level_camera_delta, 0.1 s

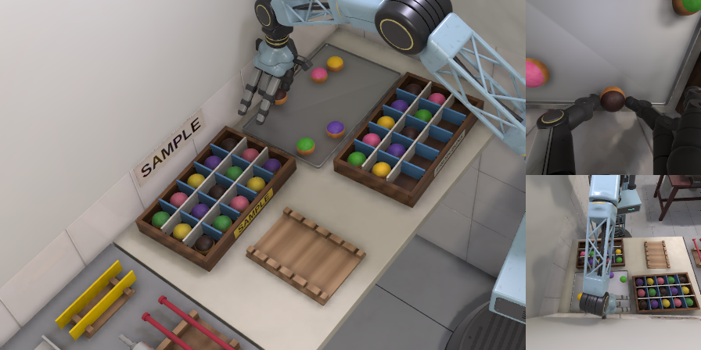R -144 1459 1486, -10 99 -2, -59 -8 -80, 41, tips 0 -34 176, 30 119 162, 0 29 178, -30 117 164. Base. Camera 1508, -10 77 63, 99 13 0

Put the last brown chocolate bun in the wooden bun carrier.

R500477500500500500485t500503499i500495504m500496499r500500499
